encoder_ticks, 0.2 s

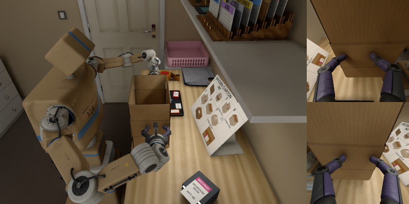R joints 75 55 -53 86 -65 47 139, 438 -189 242, 1 95 -31, 100 -1 0, 60, tips 0 -39 146, 0 38 146. L joints 72 46 -49 95 -60 35 149, 437 110 244, 1 -95 -32, -100 -1 0, 60, tips 0 39 145, 0 -38 147. Torso joints 425. Base. Camera 430 -836 872, 0 80 -60, 100 -1 -2
2902,2669,1446,3031,1305,2587,3625,60,0,-39,146,0,38,146,2864,2576,1489,3124,1370,2445,3748,60,0,39,145,0,-38,147,425,0,0,2048

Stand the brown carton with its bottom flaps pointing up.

2901,2662,1447,3034,1309,2584,3627,57,0,-37,147,0,36,147,2865,2567,1487,3124,1373,2442,3750,66,0,41,146,0,-42,148,425,3,7,2041
